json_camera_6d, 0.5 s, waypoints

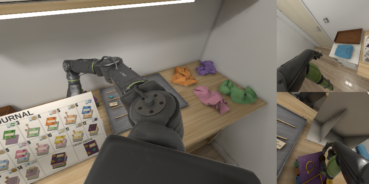R -324 70 717, -1 66 75, 13 74 -66, 9, tips 11 32 108, 23 65 110, 6 45 69, -10 42 62, -22 40 56. L -516 192 -54, 0 71 70, 97 18 -18, 96, tips 15 12 123, 21 -106 124, 4 -106 125, -13 -107 122, -28 -104 102. Base. Head -75 45. Camera 623, 0 -71 -70
{"right": {"position": [-0.324, 0.070, 0.717], "rotation": [0.992, -0.091, 0.088, 0.126, 0.745, -0.655], "gripper": 0.009, "thumb": [0.011, 0.032, 0.108], "index": [0.023, 0.065, 0.110], "middle": [0.006, 0.045, 0.069], "ring": [-0.010, 0.042, 0.062], "little": [-0.022, 0.040, 0.056]}, "left": {"position": [-0.516, 0.192, -0.054], "rotation": [0.258, -0.680, 0.687, 0.966, 0.181, -0.183], "gripper": 0.096, "thumb": [0.015, 0.012, 0.123], "index": [0.021, -0.106, 0.124], "middle": [0.004, -0.106, 0.125], "ring": [-0.013, -0.107, 0.122], "little": [-0.028, -0.104, 0.102]}, "base": [0.000, 0.000, 0.000], "head": [-1.309, 0.779]}

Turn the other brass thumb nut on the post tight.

{"right": {"position": [-0.324, 0.071, 0.718], "rotation": [0.992, -0.092, 0.087, 0.127, 0.744, -0.656], "gripper": 0.014, "thumb": [0.018, 0.027, 0.106], "index": [0.018, 0.068, 0.108], "middle": [0.006, 0.045, 0.069], "ring": [-0.010, 0.042, 0.061], "little": [-0.021, 0.040, 0.056]}, "left": {"position": [-0.516, 0.192, -0.054], "rotation": [0.258, -0.680, 0.687, 0.966, 0.181, -0.184], "gripper": 0.096, "thumb": [0.015, 0.012, 0.123], "index": [0.021, -0.106, 0.124], "middle": [0.004, -0.106, 0.125], "ring": [-0.013, -0.107, 0.122], "little": [-0.028, -0.104, 0.102]}, "base": [0.000, 0.000, 0.000], "head": [-1.309, 0.779]}
